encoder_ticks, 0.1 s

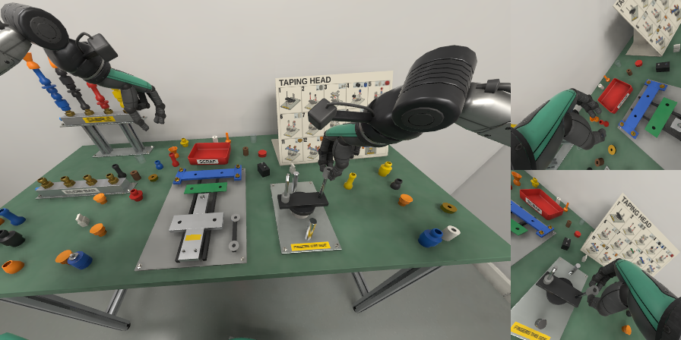R joints 93 47 -68 124 64 -88 58, 476 -76 150, -1 0 -100, 97 25 -1, 13, tips 15 33 124, 23 61 126, 6 60 125, -10 43 56, -22 42 51. L joints 99 79 -64 101 86 -79 12, 525 382 216, -2 1 -100, -99 17 2, 30, tips 15 -25 124, 24 -69 126, 6 -69 125, -10 -40 66, -22 -39 59. Torso joints 203. Base. Head 12 31. Camera 165 19 405, 74 18 -65, 20 -98 -4
3105,2579,1280,3455,2773,1046,2705,13,15,33,124,23,61,126,6,60,125,-10,43,56,-22,42,51,3174,2947,1320,3200,3031,1144,2188,30,15,-25,124,24,-69,126,6,-69,125,-10,-40,66,-22,-39,59,203,0,0,2048,2183,2400

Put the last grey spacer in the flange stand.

3098,2581,1276,3457,2764,1051,2707,0,16,39,123,23,57,124,6,58,124,-11,42,56,-21,42,51,3174,2947,1320,3200,3031,1144,2188,30,15,-25,124,23,-70,126,6,-70,125,-10,-40,66,-22,-39,59,203,0,0,2048,2183,2400
